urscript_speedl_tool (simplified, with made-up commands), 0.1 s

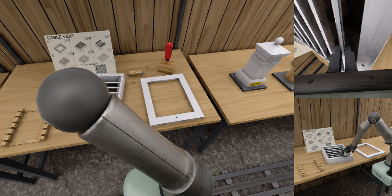R -318 627 413, -50 66 56, -1 64 -77, 6. Base. Camera 695, 0 78 62, 100 0 0

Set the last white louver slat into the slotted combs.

speedl(in_tool([0.000, 0.000, 0.000, 0.00, 0.00, 0.00]), a=5)
rq_move(207)
set_base([0.000, 0.000, 0.00])
